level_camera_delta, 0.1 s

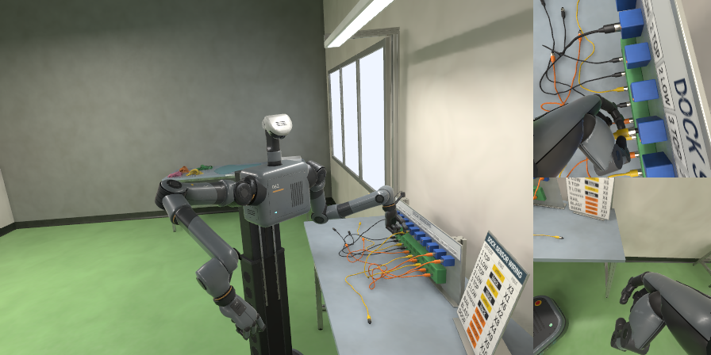R -117 655 882, -9 91 40, 81 31 -50, 12, tips 18 26 107, 26 66 109, 6 44 75, -13 40 67. L 624 682 1538, 44 63 -64, 21 -77 -61, 0, tips 17 -34 107, 25 -57 108, 6 -45 63, -13 -42 57. Base. Camera 849, -2 22 98, 100 9 0

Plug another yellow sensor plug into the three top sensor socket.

R500500500500500500501t500500500i500500500m500500499r500500501 L501499499500500499499t503486493i499513492m500500500r500500500 B500500500
